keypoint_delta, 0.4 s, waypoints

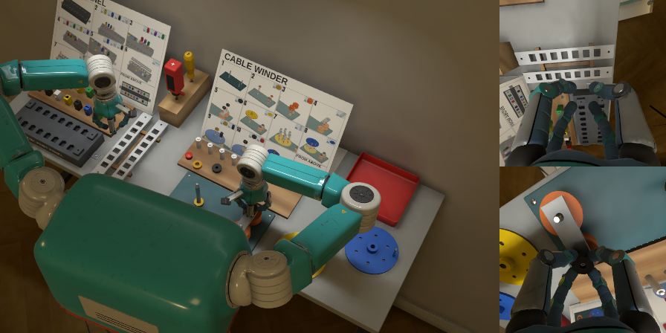R 21 1598 974, 0 100 -1, 19 1 98, 23, tips 0 -18 123, 19 0 122, 0 19 122, -18 0 122. L -372 1490 1178, 0 100 -1, 18 -1 -98, 28, tips 0 21 123, 21 0 123, 0 -21 123, -21 0 123. Base. Camera 1675, 1 82 57, 100 -1 0

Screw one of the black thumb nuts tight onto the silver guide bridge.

R501500500485499526512499477t500511495i486498493m501488494r512498495 L500500500501500496500500504t500499500i500500500m500500500r500500500 B500500500
